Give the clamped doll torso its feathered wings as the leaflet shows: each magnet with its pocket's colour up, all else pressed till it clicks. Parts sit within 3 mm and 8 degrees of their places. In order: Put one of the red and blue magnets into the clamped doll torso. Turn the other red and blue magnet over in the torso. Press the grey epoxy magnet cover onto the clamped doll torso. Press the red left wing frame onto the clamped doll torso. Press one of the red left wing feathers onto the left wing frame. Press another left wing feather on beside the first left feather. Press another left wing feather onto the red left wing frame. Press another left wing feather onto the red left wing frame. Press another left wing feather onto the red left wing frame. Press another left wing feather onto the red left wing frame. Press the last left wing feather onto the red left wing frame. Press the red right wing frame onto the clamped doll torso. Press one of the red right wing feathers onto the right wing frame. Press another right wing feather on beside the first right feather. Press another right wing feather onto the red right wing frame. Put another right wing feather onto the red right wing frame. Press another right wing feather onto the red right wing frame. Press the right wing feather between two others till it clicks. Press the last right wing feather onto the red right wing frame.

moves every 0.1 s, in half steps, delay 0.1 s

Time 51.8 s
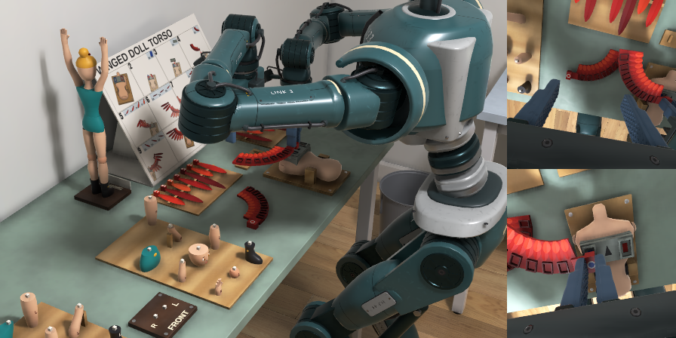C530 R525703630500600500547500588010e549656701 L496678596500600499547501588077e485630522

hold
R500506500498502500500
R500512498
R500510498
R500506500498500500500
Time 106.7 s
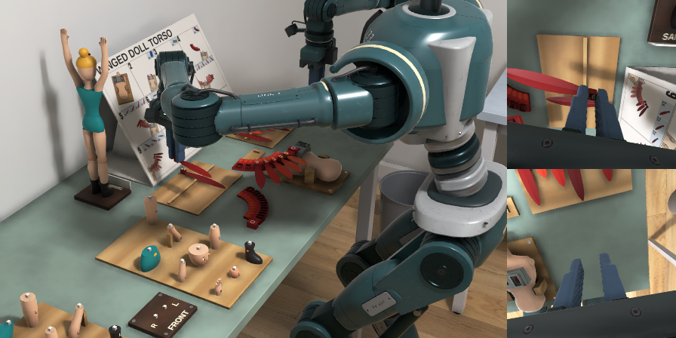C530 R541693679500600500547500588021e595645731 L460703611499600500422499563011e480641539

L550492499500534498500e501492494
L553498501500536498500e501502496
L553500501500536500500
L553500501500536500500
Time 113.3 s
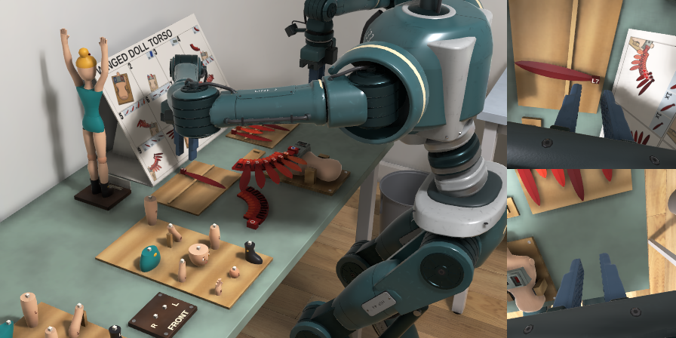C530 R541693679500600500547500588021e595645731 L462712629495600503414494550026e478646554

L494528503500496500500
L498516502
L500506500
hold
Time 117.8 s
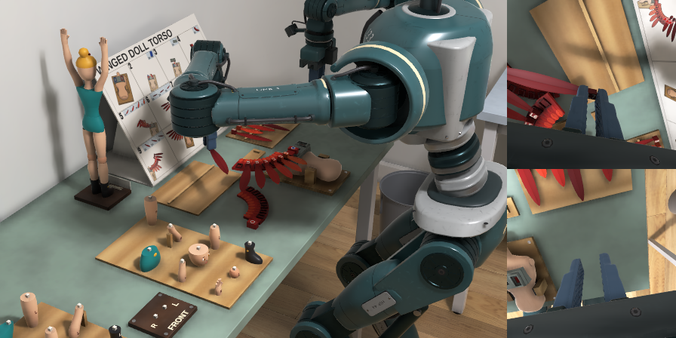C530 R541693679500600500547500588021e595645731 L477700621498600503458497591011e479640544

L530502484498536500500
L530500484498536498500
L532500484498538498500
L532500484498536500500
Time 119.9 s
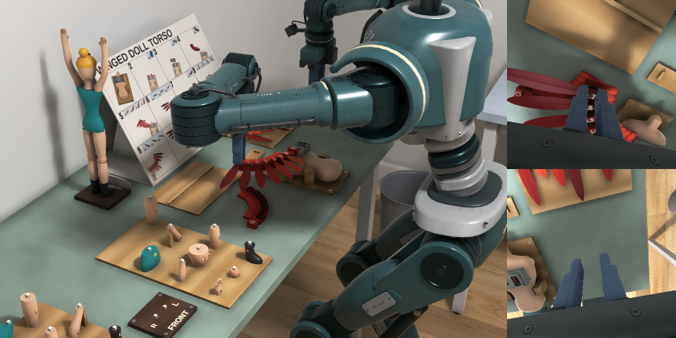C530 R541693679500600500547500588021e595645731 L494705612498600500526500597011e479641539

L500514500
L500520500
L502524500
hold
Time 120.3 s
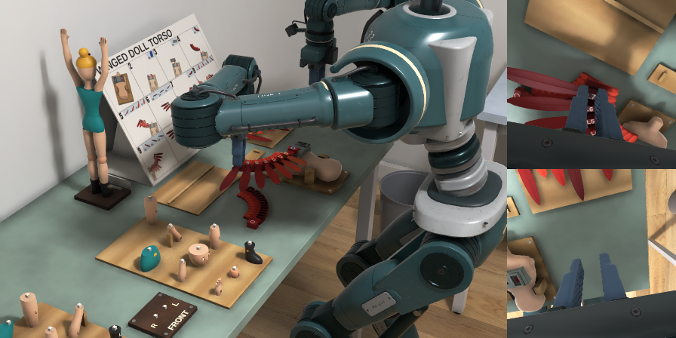C530 R541693679500600500547500588021e595645731 L494706612498600500526500597011e480642539

hold
L502508500
L502498500
L502496502
L500494502
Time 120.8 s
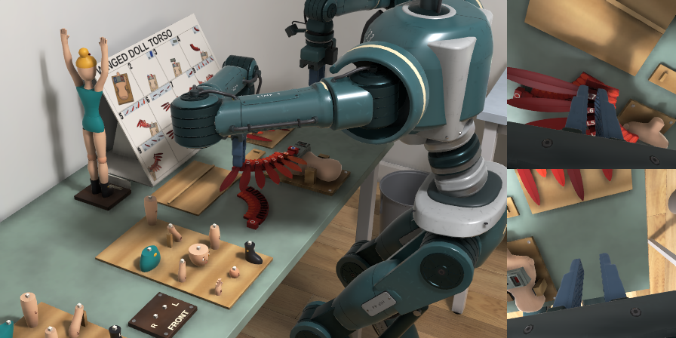C530 R541694679500600500547500588021e595645731 L494706612498600500526501597011e480642539

hold
hold
L502496502502500500511
hold
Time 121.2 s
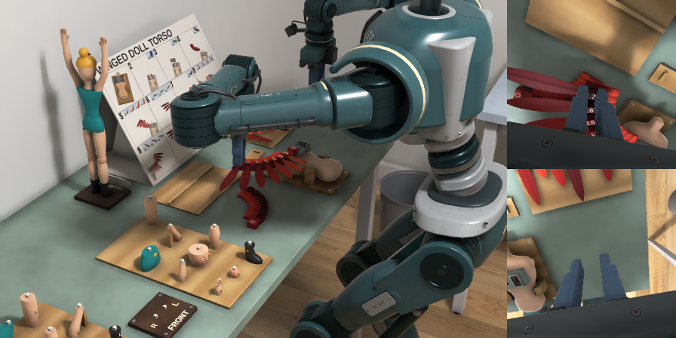C530 R541693679500600500547500588021e595645731 L494705612498600500526501597011e479642539

hold
hold
L500500498
L500488498
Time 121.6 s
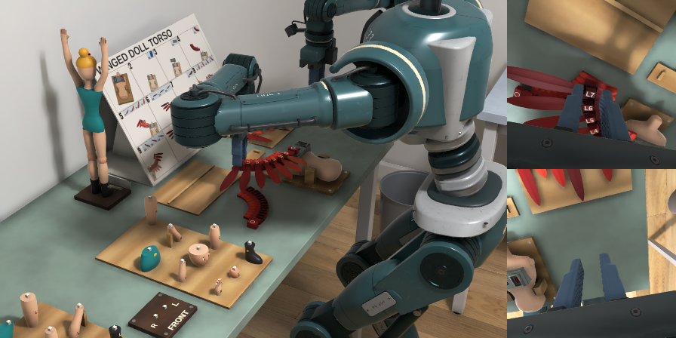C530 R541693679500600500547500588021e595645731 L494705612498600500526500597022e480642539

L500476500
L500468500e498476500
L500464500
L500468500
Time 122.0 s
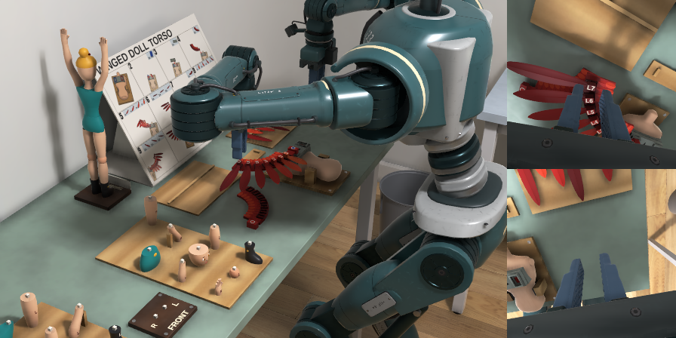C530 R541694679500600500547500588021e595645731 L494699612498600501526500597022e479639539

L500476500
hold
L498498500
hold
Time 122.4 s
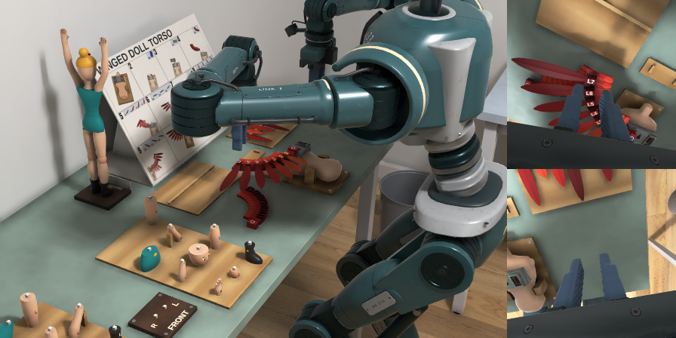C530 R541693679500600500547500588021e594645731 L494695612498600501526500597022e480636538

L500500500
B499501500
B492503500
B480508499
B466513499
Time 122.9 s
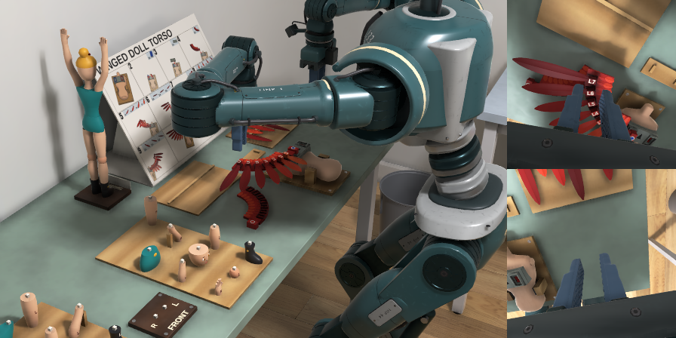C530 R541694678500600500547500588021e595645730 L495695611499600500526500597022e480636537

B455517499
B449519499
B448520498
B451519498
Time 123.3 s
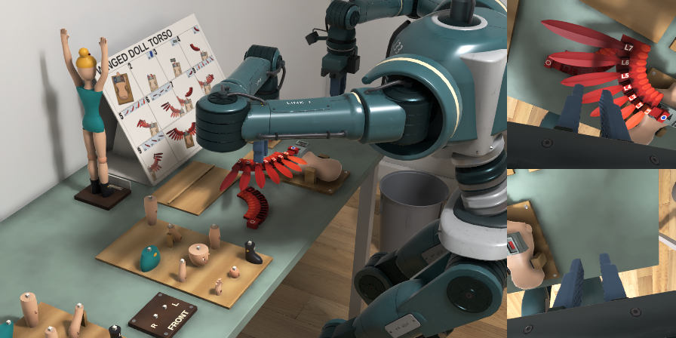C530 R555693664500600500547500588021e609645715 L508695597498600500526500597022e493636523

B458516499
B468512499
B482507500
hold
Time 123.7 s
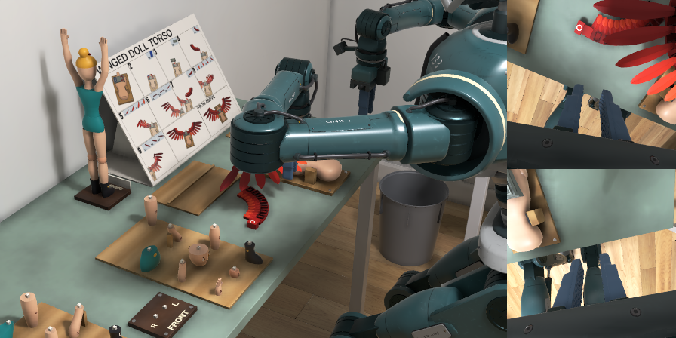C530 R569693648500600500548500588021e623645700 L522695582498600501526500596022e506636508

hold
hold
hold
hold
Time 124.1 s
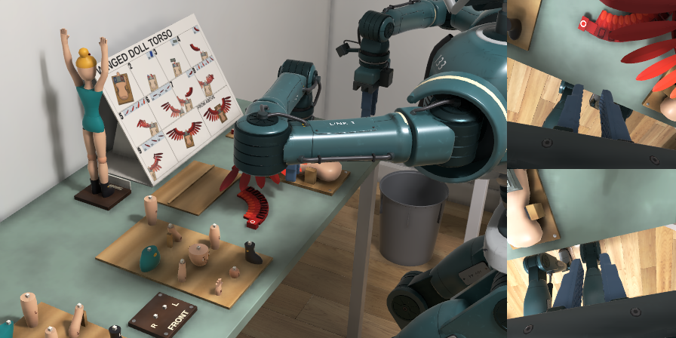C530 R569694648500600500548500588021e624645699 L522695581498600501526500596022e507636507

hold
R492504487500500500508 L492494487
R486510470500500502500 L482488472
R477514453503500504500 L472486457
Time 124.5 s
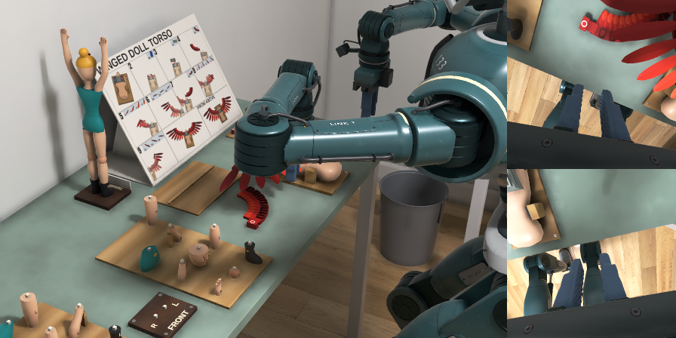C530 R569694646500600500548500588023e622646699 L522694580498600500526500596022e508636506

R470516441 L464486444
R462520428503500504500 L456492431
R459526417503500506500 L449498422
R456526411 L446502416
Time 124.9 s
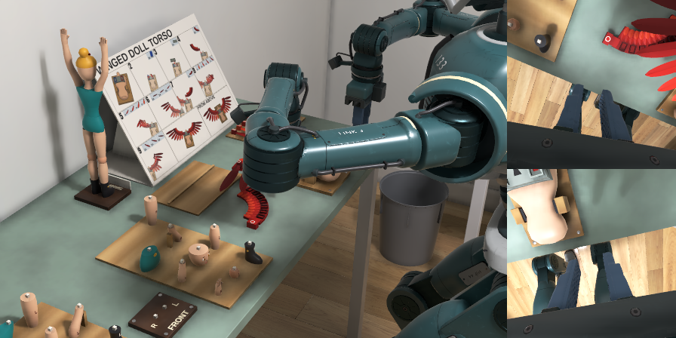C530 R562698633497600502548500588029e607649693 L514692567499600501526500596022e512636492

R454526411501500506500 L446502414500500498500
R456526411503500506500e419514434 L444504415
R456526411503500506500e424512428 L444504415
R454526411501500506500e433514424 L446504416498500500500
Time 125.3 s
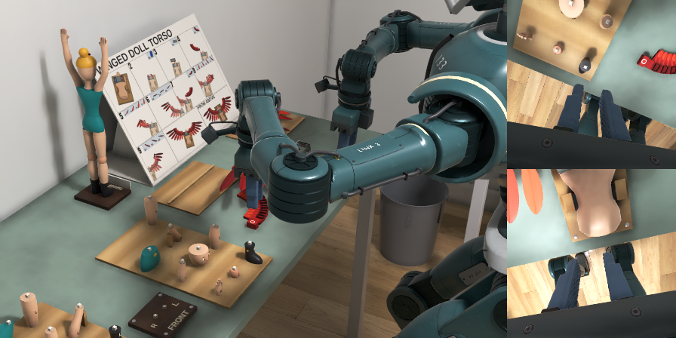C530 R552704613494600504548499588029e587654679 L502692548500600501526499596022e521637475

R454528411501500506500 L449504422
R454526411503500506500 L457504433
R455526409503500506500 L464502444
R456526411501500506500 L475500461
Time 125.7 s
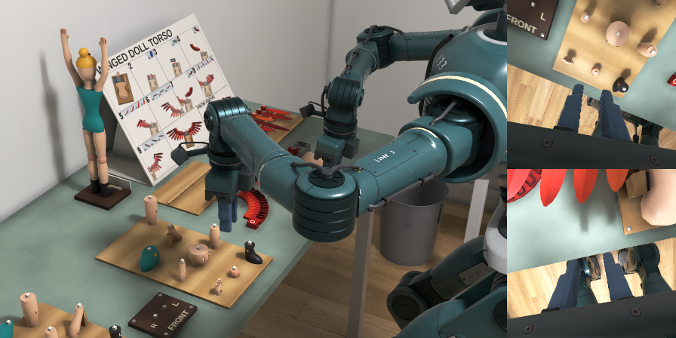C530 R542710593490599506548499588029e572657661 L491693531500600500527500596022e529638466

R452526414501500506500 L482500474
R447524424501498506500 L490500487
R441522439501498504500e482498426
R435516466501500504500 L500500500
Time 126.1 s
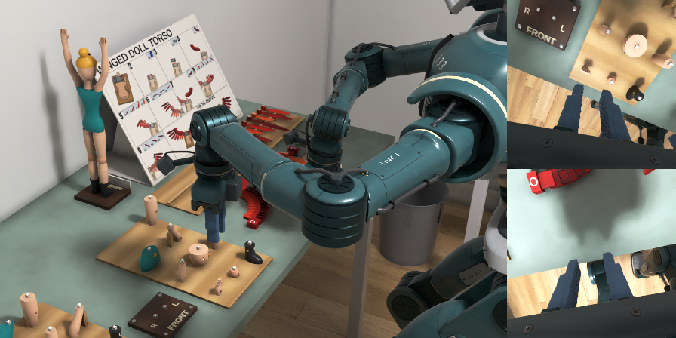C530 R531716574487599508548500588029e565660640 L486693524500600500527500596022e532638464

R432510489
R429506512
R429502528
R436500533
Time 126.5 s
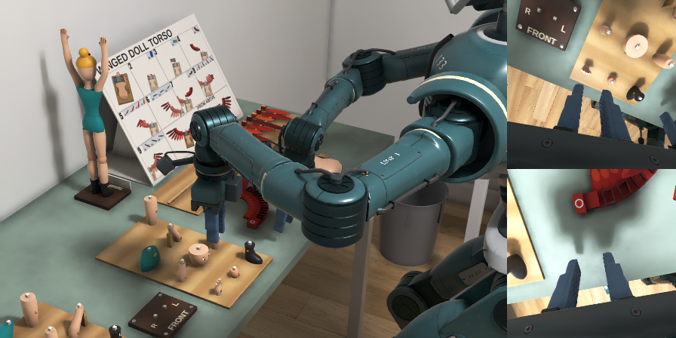C530 R516718571485599508548500588029e563659630 L486693524500600500527500596022e532638464

R443500530
R459504522
R476508513500500502500
R489506508
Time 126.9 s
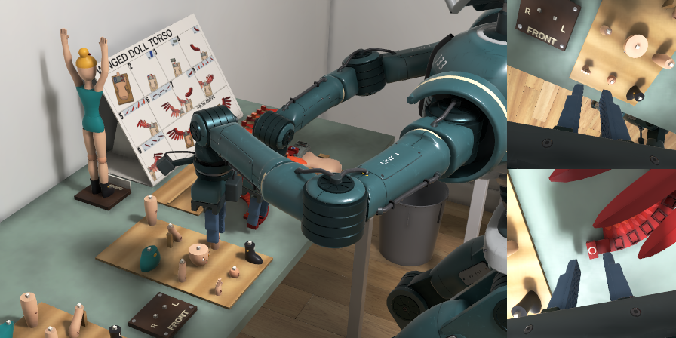C530 R505719577486599508548500588029e562658628 L486693524500600500526500596022e532638464

hold
hold
hold
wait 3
L498500500
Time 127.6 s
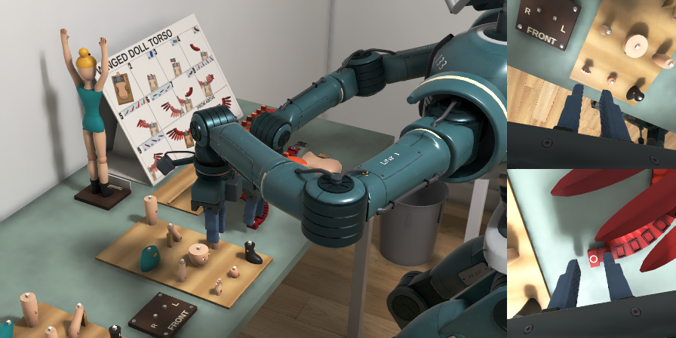C530 R503720578485598508548500588029e562658628 L486693524500600500526500596022e532638464

hold
hold
hold
R500508502
R499514504
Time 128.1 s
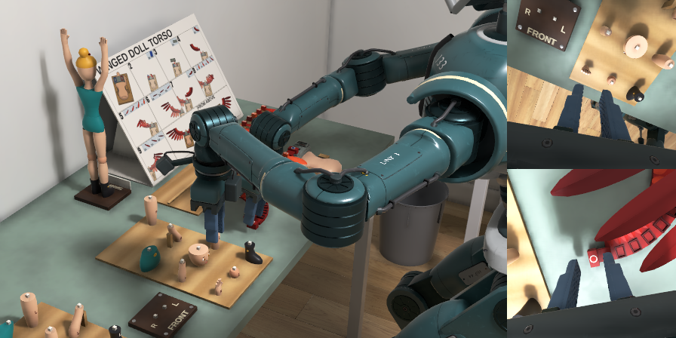C530 R503720578485598508548500588029e562658628 L486693524500600500526500596022e531638464

R499516504500500498500
R500514502
R500508500
hold
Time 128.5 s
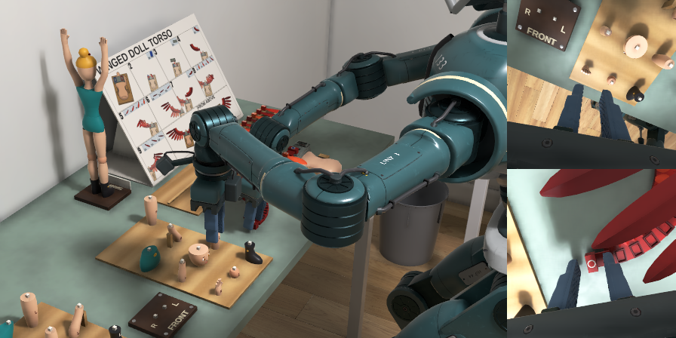C530 R503723579486599508548500588029e563660628 L486693524500600500526500596022e531638464

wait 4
R498502500
hold
hold
hold
R500502500500500500470
hold
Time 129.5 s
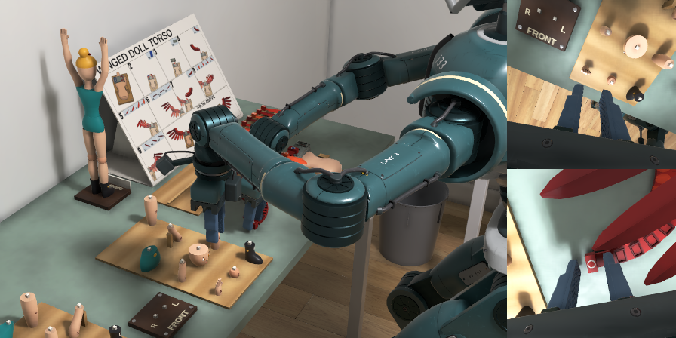C530 R503723579486599508548500588029e563660627 L486693524500600500526500596022e531638464

hold
hold
hold
hold
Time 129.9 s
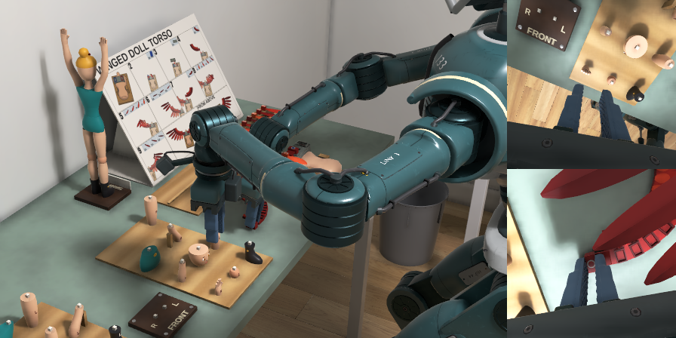C530 R503723579486599508548500588011e563660627 L486693524500600500526500596022e531638464

R502494500e497490504
R504482497
R511476492
R524482483
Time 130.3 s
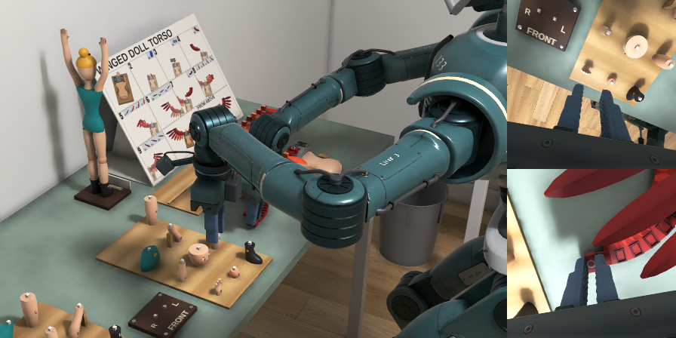C530 R503721579485599508548500588010e562658628 L486693524500600500526500596022e531638464

R537490473
R550496463
R558500454
R566502449
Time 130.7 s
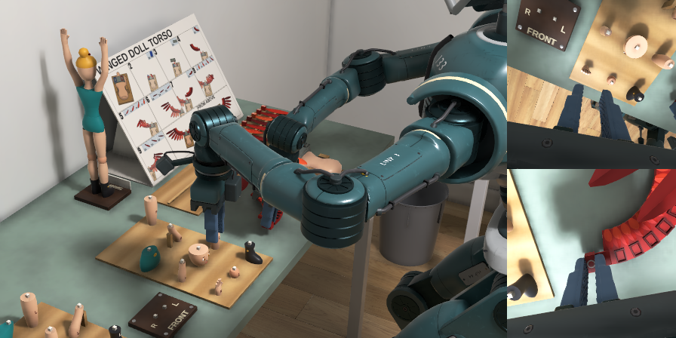C530 R512719571485599508548500588010e562658629 L486693524500600500526500596022e531638464

R572500450e500504488
R573496454
R568492467
R563488487
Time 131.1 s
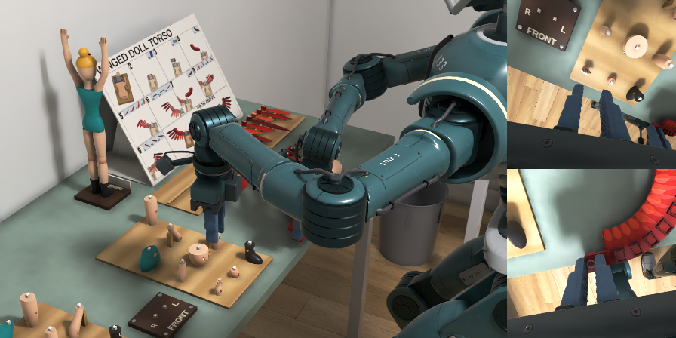C530 R528718560485599508548500588010e563660626 L486693524500600500526500596022e531638464

R556480511
R551474534
R546466554
R538460574e508480576
